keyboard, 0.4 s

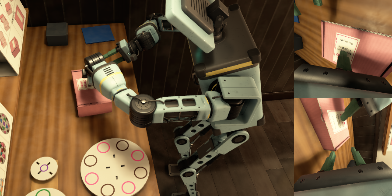R -112 1062 1186, -86 49 -16, -47 -87 -14, 50. L -189 1089 1067, -19 90 39, 20 42 -88, 0. Base. Camera 2092, 5 74 67, 100 -7 0

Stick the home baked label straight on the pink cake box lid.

R> a2 r15 w51 L> d22 f15 w7
